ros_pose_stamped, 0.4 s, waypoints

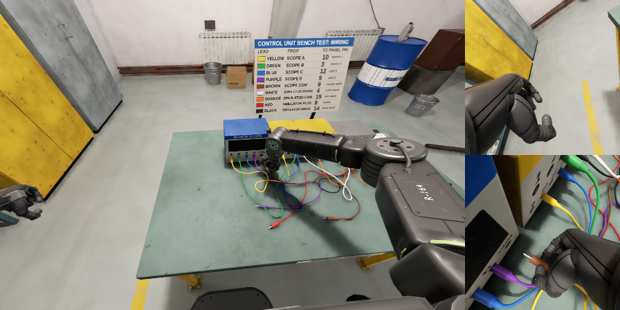R 599 -188 33, 21 56 -80, -3 -82 -58, 0, tips 15 29 90, 16 46 92, 6 37 52, -9 35 47, -18 35 42. L 380 490 187, 3 -4 -100, -87 -50 0, 14, tips 14 -21 91, 14 -58 91, 5 -36 62, -9 -34 56, -18 -33 50. Base. Head -5 46. Camera 133 -6 603, 69 -6 -72, -9 -100 0
right_pose: {position: {x: 0.5992, y: -0.1882, z: 0.0330}, orientation: {x: -0.948, y: 0.044, z: -0.094, w: 0.299}}
right_gripper: {position: 0.0004}
right_thumb: {thumb_x: 0.0150, thumb_y: 0.0289, thumb_z: 0.0900}
right_index: {index_x: 0.0156, index_y: 0.0462, index_z: 0.0918}
right_middle: {middle_x: 0.0056, middle_y: 0.0374, middle_z: 0.0524}
right_ring: {ring_x: -0.0088, ring_y: 0.0350, ring_z: 0.0469}
right_little: {little_x: -0.0184, little_y: 0.0353, little_z: 0.0425}
left_pose: {position: {x: 0.3799, y: 0.4896, z: 0.1873}, orientation: {x: 0.865, y: -0.501, z: 0.023, w: 0.011}}
left_gripper: {position: 0.0136}
left_thumb: {thumb_x: 0.0142, thumb_y: -0.0212, thumb_z: 0.0905}
left_index: {index_x: 0.0141, index_y: -0.0582, index_z: 0.0911}
left_middle: {middle_x: 0.0051, middle_y: -0.0365, middle_z: 0.0621}
left_ring: {ring_x: -0.0086, ring_y: -0.0335, ring_z: 0.0557}
left_little: {little_x: -0.0181, little_y: -0.0330, little_z: 0.0501}
base: {forward: 0.0000, left: 0.0000, turn_left: 0.000}
head: {pan: -0.088, tilt: 0.804}

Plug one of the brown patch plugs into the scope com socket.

right_pose: {position: {x: 0.6233, y: -0.1883, z: 0.0330}, orientation: {x: -0.949, y: 0.046, z: -0.095, w: 0.298}}
right_gripper: {position: 0.0000}
right_thumb: {thumb_x: 0.0179, thumb_y: 0.0497, thumb_z: 0.0750}
right_index: {index_x: 0.0206, index_y: 0.0254, index_z: 0.0753}
right_middle: {middle_x: 0.0056, middle_y: 0.0376, middle_z: 0.0533}
right_ring: {ring_x: -0.0080, ring_y: 0.0343, ring_z: 0.0474}
right_little: {little_x: -0.0178, little_y: 0.0343, little_z: 0.0433}
left_pose: {position: {x: 0.3797, y: 0.4894, z: 0.1871}, orientation: {x: 0.865, y: -0.501, z: 0.023, w: 0.011}}
left_gripper: {position: 0.0143}
left_thumb: {thumb_x: 0.0143, thumb_y: -0.0213, thumb_z: 0.0905}
left_middle: {middle_x: 0.0052, middle_y: -0.0365, middle_z: 0.0622}
left_ring: {ring_x: -0.0087, ring_y: -0.0334, ring_z: 0.0556}
left_little: {little_x: -0.0177, little_y: -0.0331, little_z: 0.0499}
base: {forward: -0.0003, left: 0.0006, turn_left: 0.000}
head: {pan: -0.085, tilt: 0.804}
